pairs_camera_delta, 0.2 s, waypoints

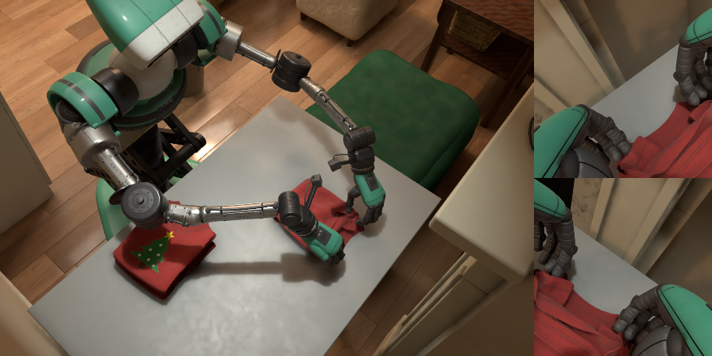R 154 177 1264, 2 37 93, 86 46 -20, 26, tips 15 26 124, 21 67 125, 4 67 125, -12 68 122, -27 69 110. L 241 101 1320, -24 63 74, -62 -68 38, 27, tips 15 -26 124, 21 -68 125, 4 -67 125, -13 -68 122, -28 -70 109. Base. Camera 1952, 5 -56 -83

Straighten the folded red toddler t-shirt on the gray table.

R: position x=+1 y=+2 z=-1 rotation rx=-0.7 ry=+0.8 rz=-0.4 grip=+1 thumb thumb_x=+0 thumb_y=+0 thumb_z=+0 index index_x=+0 index_y=+0 index_z=+0 middle middle_x=+1 middle_y=+1 middle_z=+0 ring ring_x=+0 ring_y=+0 ring_z=+0 little little_x=+0 little_y=+0 little_z=+0 | L: position x=+1 y=+1 z=+1 rotation rx=-0.9 ry=+0.3 rz=-0.9 grip=+1 thumb thumb_x=+0 thumb_y=+0 thumb_z=+0 index index_x=+0 index_y=+0 index_z=+0 middle middle_x=+0 middle_y=+0 middle_z=+0 ring ring_x=+0 ring_y=+0 ring_z=+0 little little_x=+0 little_y=+0 little_z=-1 | base forward=+0 left=+0 turn_left=+0.0
